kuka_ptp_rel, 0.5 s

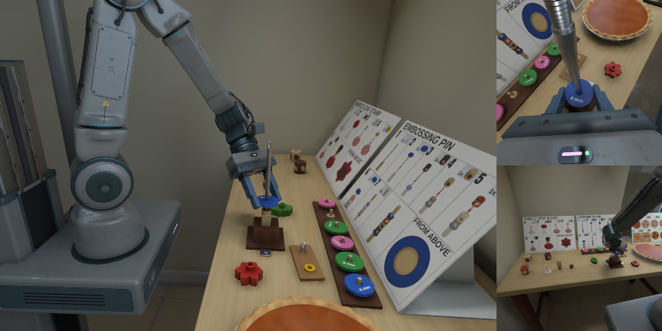R joints -31 7 -1 139 -62 50 -47, 417 34 106, 40 -55 -74, -81 -59 0, 51. Torso joints 436. Camera 375 -569 409, 0 94 -34, 100 1 3

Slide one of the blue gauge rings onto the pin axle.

PTP_REL {A1 0.14, A2 1.65, A3 -0.19, A4 0.67, A5 -1.61, A6 -1.65, A7 2.56}
GRIP(41.3)
